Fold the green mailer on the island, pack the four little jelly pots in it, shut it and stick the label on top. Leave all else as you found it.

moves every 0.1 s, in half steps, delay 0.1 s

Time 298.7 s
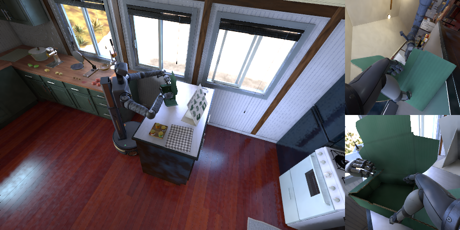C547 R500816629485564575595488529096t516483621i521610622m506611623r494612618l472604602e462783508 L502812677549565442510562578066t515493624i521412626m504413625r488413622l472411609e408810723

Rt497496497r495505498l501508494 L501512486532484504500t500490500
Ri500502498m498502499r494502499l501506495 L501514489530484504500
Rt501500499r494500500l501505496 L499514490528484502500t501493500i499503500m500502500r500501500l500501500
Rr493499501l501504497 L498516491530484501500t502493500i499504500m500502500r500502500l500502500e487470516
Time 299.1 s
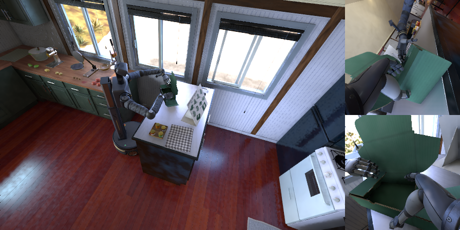C547 R499817628485564575595488529096t513476617i521617617m506619618r493621613l472614595e462783508 L502814675552578465498542591060t514488624i522412626m504415625r488417622l472415609e405805727

Rr493498502l500504496 L498516491527486498500m500502500e489472515
Rr492497503l500501499 L496518493523488496500t503493500i500504500m500502500r500502500l500502500
Rr492496503 L497522497520488496500m500503500r500502500l500502500
Rr491495503 L498524501522488495500t503493499i500502500r500503500l500502500
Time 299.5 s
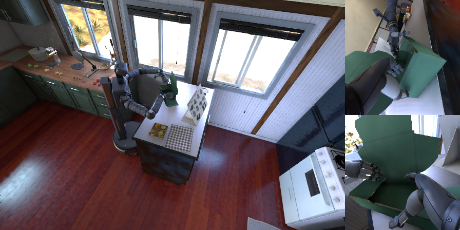C547 R499816628485564575595488529096t516476616i521618617m505619618r491622612l472618592e462783508 L500817674556582487489523597054t512485624i521416626m504417625r488419622l472417609e402800731

Rr491494503l501500500 L498524504520488493500t503493499i500503500m500503500r500503500l500503500
Rr491494503l501499500 L497520505516490491500i500503500m500503500r500504500l500503500
Rr490494503l501499501 L498516507512492490500t501496500i500504500m500503500l500503500
Rr490494503l501498502 L501514507512494490500t501496500m500503500r500503500l500503500
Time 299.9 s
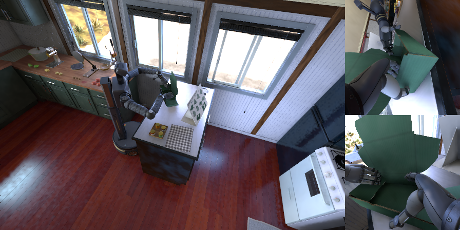C547 R500816628485564575595488529096t516476616i521618617m504618618r489621613l471617592e462783508 L499821675561579504481510598044t514479623i521419625m504420625r488422622l472421609e399798733

L501510507511494488500i500503500m500503500r500503500l500503500
Rr491494503l502497502 L501506507508494488500t500497500i500503500m500503500r500503500l500503500
Rr491494503l502498501 L501502507505498490500t500497500i500504500m500503500r500503500l500503500
Rt499500500r491494503l503498502 L502498509503500495500t500496500i500504500m500503500
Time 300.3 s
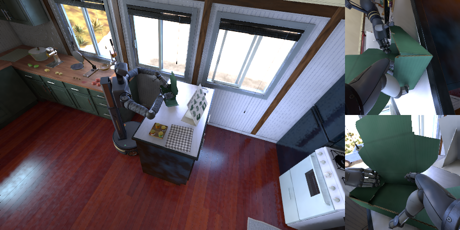C547 R500816628485564575595487529096t516476616i521618617m504618618r488619614l470616593e462783508 L499822677568572512478504597037t515475624i521421625m504424625r488426622l472424609e396798734

Rl503497502 L502492511t500495499i500506499m500503499r500502500l500502500
L501488510t500495499i500507499m500503500r500502500l500502500
R501518502t499499500l504498502 L501488510t501494499i500508499m500503500r500502500l500502500
Rl504497502 L501490507t501495499i500509499m500503500r500502500l500502500
